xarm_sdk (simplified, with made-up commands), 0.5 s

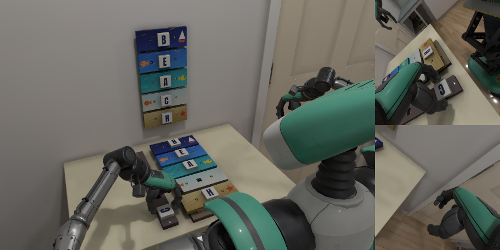R 483 -298 1084, 0 0 -100, 100 0 0, 47, tips 15 15 124, 24 78 126, 6 78 125, -10 40 66, -22 39 59. L 355 241 986, 0 1 -100, 0 100 1, 49, tips 15 -15 124, 23 -79 125, 6 -79 125, -10 -41 66, -21 -39 59. Base. Camera -214 417 1617, 79 -35 -51, -41 -91 0
right.set_servo_cartesian([483.5, -298.3, 1084.5, -179.8, 0.1, 90.3])
right.set_gripper_position(420)
right.move_thumb(14.9, 15.4, 124.5)
right.move_index(23.6, 77.8, 125.7)
right.move_middle(6.1, 78.0, 125.5)
right.move_ring(-9.8, 40.1, 66.0)
right.move_little(-21.6, 39.3, 59.2)
left.set_servo_cartesian([354.9, 240.5, 986.0, 179.4, 0.1, 179.8])
left.set_gripper_position(434)
left.move_thumb(15.1, -14.9, 124.4)
left.move_index(23.5, -79.2, 125.2)
left.move_middle(6.5, -78.6, 124.8)
left.move_ring(-9.9, -40.6, 65.6)
left.move_little(-21.4, -38.9, 59.2)
base.move(0.0, 0.0, 0.0)

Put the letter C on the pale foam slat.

right.set_servo_cartesian([483.4, -298.4, 1084.5, -179.8, 0.1, 90.3])
right.set_gripper_position(422)
right.move_thumb(14.7, 15.4, 124.4)
right.move_index(23.6, 77.9, 125.7)
right.move_middle(6.1, 77.9, 125.5)
right.move_ring(-9.8, 40.1, 66.2)
right.move_little(-21.3, 39.3, 58.9)
left.set_servo_cartesian([354.9, 240.2, 976.7, 179.5, 0.2, 179.8])
left.set_gripper_position(321)
left.move_thumb(15.2, -17.9, 124.4)
left.move_index(23.5, -69.6, 125.3)
left.move_middle(6.5, -70.8, 124.8)
left.move_ring(-9.9, -40.3, 65.0)
left.move_little(-21.0, -39.0, 58.5)
base.move(0.2, 0.1, 0.0)
